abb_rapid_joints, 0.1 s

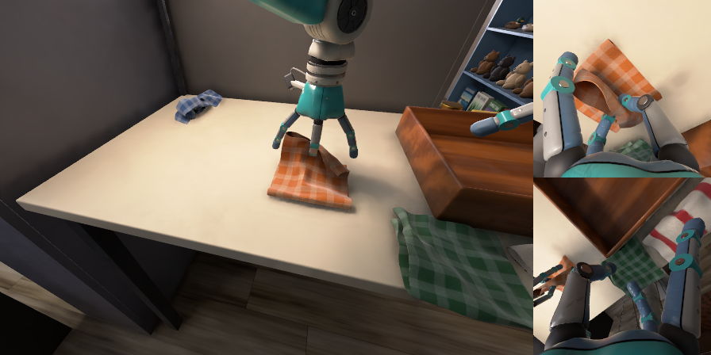R joints 102 67 -109 130 74 -58 -92, 401 -237 172, 28 0 -96, -96 2 -28, 26, tips 0 -20 123, 90 0 114, 0 20 123, -96 0 109. L joints 85 11 -95 51 -81 69 57, 526 18 57, 0 -1 -100, 100 2 0, 0, tips 0 2 122, 75 0 122, 0 -10 119, -76 0 122. Torso joints 529. Base. Head 14 40. Camera 159 21 282, 74 19 -65, 25 -97 0
T_ROB_R: MoveAbsJ [101.7,67.4,-109.2,130.4,74.0,-58.3,-91.7], vmax, fine, tool0;
T_ROB_R: g_MoveTo 26.2;
T_ROB_R: Set_thumb [0.0,-19.7,122.9];
T_ROB_R: Set_index [89.9,0.0,113.9];
T_ROB_R: Set_middle [0.0,20.0,123.0];
T_ROB_R: Set_ring [-95.9,0.0,108.9];
T_ROB_L: MoveAbsJ [85.4,11.2,-94.7,51.4,-81.4,68.9,56.7], vmax, fine, tool0;
T_ROB_L: g_MoveTo 0.0;
T_ROB_L: Set_thumb [0.0,2.2,121.6];
T_ROB_L: Set_index [74.8,0.0,121.9];
T_ROB_L: Set_middle [0.0,-9.5,119.5];
T_ROB_L: Set_ring [-75.6,0.0,121.8];
Set_torso [529.1];
Set_base [0.0,0.0,0.0];
Set_head [14.2,40.1];

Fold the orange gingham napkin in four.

T_ROB_R: g_MoveTo 26.1;
T_ROB_R: Set_thumb [0.0,-19.5,122.9];
T_ROB_R: Set_index [93.3,0.0,110.7];
T_ROB_R: Set_middle [0.0,20.1,123.0];
T_ROB_R: Set_ring [-95.6,0.0,109.2];
T_ROB_L: MoveAbsJ [84.3,9.3,-94.6,46.9,-81.3,68.8,54.0], vmax, fine, tool0;
T_ROB_L: Set_thumb [0.0,-8.6,114.4];
T_ROB_L: Set_index [74.9,0.0,121.8];
T_ROB_L: Set_middle [0.0,1.0,113.3];
